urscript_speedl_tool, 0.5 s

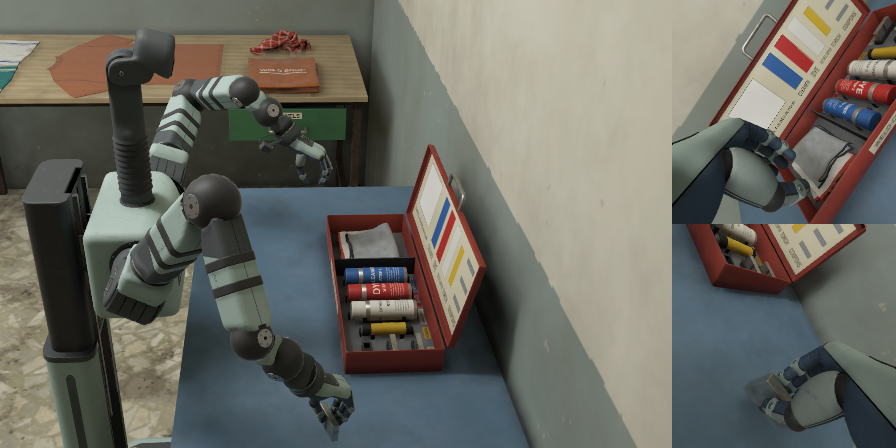R 16 1029 1040, -1 100 0, 89 1 46, 7, tips 12 27 104, 17 47 105, 3 47 105, -11 47 101. L -29 907 1708, 9 100 -1, -99 9 9, 23, tips 13 -21 104, 18 -57 105, 3 -57 105, -11 -57 103. Base. Camera 1132, 1 52 86, 100 -3 0

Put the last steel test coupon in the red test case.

speedl(in_tool([0.103, 0.107, -0.012, 0.00, 0.00, 0.18]), a=5) # right
rq_move(255) # right
set_thumb([0.000, 0.000, 0.000]) # right
set_index([0.000, 0.000, 0.000]) # right
set_middle([0.000, 0.000, 0.000]) # right
set_ring([0.000, 0.000, 0.000]) # right
speedl(in_tool([-0.001, 0.000, 0.000, 0.00, 0.00, 0.00]), a=5) # left
rq_move(182) # left
set_thumb([0.000, 0.000, 0.000]) # left
set_index([0.000, 0.000, 0.000]) # left
set_middle([0.000, 0.000, 0.000]) # left
set_ring([0.000, 0.000, 0.000]) # left
set_base([0.000, 0.000, 0.000])
